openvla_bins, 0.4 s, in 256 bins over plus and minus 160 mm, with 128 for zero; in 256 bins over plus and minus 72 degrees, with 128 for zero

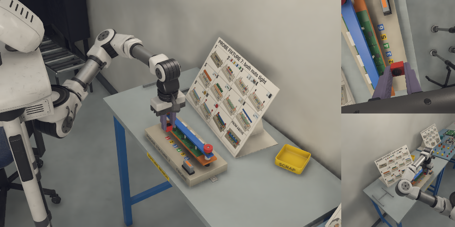R -9 40 1513, 0 79 61, -86 31 -41, 23. Base. Camera 1097, 0 -79 -61

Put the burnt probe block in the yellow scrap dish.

128 128 128 128 128 128 0 132 114 128
